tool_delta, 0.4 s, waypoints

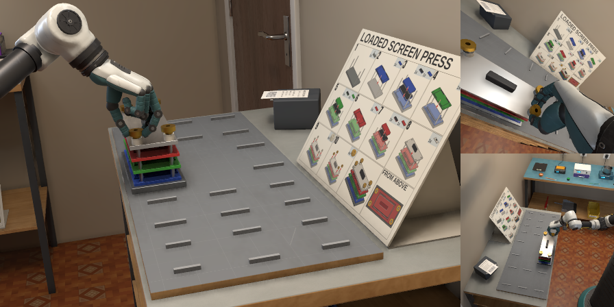R -198 334 1172, -1 100 0, 99 0 13, 18, tips 16 31 124, 24 63 125, 7 65 125, -9 40 60, -21 39 55. Base. Camera 1327, -2 32 95, 100 7 0

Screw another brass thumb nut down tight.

R500500501500500523485t502528489i497485494m499484494r500501497l500501497 B500500500
